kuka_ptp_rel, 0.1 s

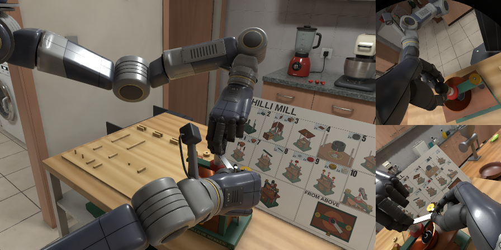R joints 60 2 -64 110 33 -43 46, 525 -63 1081, 38 85 -37, 91 -41 0, 0, tips 17 39 123, 17 56 125, 7 45 62, -10 43 56, -22 42 51. L joints -2 73 -36 39 73 -116 -99, 528 16 1103, 0 0 -100, 73 68 0, 20, tips 14 -28 124, 23 -64 125, 6 -63 125, -10 -43 56, -22 -42 50. Torso joints 700. Base. Camera 270 -473 1392, 31 86 -40, 94 -33 3

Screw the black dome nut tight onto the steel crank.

R: PTP_REL {A1 -0.04, A2 0.00, A3 -0.02, A4 0.02, A5 -0.10, A6 0.01, A7 0.08}
L: PTP_REL {A1 2.33, A2 -3.22, A3 1.86, A4 6.47, A5 -0.89, A6 3.03, A7 9.56}
L: GRIP(23.3)
L: SET_thumb({thumb_x -0.1, thumb_y 1.5, thumb_z 0.1})
L: SET_index({index_x 0.2, index_y -2.0, index_z 0.0})
L: SET_middle({middle_x 0.0, middle_y -1.0, middle_z 0.0})
